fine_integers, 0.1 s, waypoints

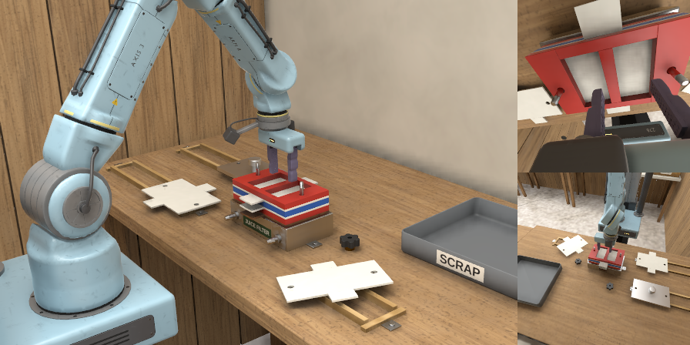R 520 71 131, 0 0 -100, 1 -100 0, 53. Base. Camera -273 -1059 634, 52 78 -35, 82 -57 -5
51957,7091,13128,-31389,-93,-63,5281,0,0,0

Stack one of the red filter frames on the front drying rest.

51933,7081,11674,-31372,31,-175,2981,19,-70,-9
